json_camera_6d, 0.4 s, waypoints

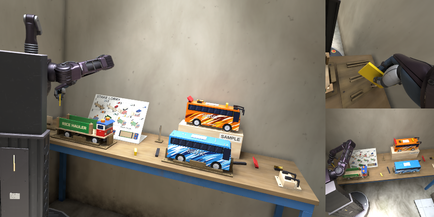R -714 -69 1654, -13 96 26, -94 -3 -35, 2, tips 13 31 104, 20 45 105, 5 46 105, -9 35 48, -18 35 44. Base. Camera 1358, 11 -97 -20
{"arm": {"position": [-0.714, -0.069, 1.654], "rotation": [0.326, 0.285, -0.902, -0.937, -0.029, -0.348], "gripper": 0.002, "thumb": [0.013, 0.031, 0.104], "index": [0.020, 0.045, 0.105], "middle": [0.005, 0.046, 0.105], "ring": [-0.009, 0.035, 0.048], "little": [-0.018, 0.035, 0.044]}, "base": [0.000, 0.000, 0.000]}

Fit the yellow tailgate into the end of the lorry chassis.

{"arm": {"position": [-0.714, -0.068, 1.656], "rotation": [0.328, 0.283, -0.901, -0.936, -0.029, -0.350], "gripper": 0.001, "thumb": [0.014, 0.039, 0.102], "index": [0.019, 0.040, 0.103], "middle": [0.005, 0.044, 0.104], "ring": [-0.009, 0.035, 0.048], "little": [-0.018, 0.035, 0.043]}, "base": [-0.006, 0.002, -0.019]}
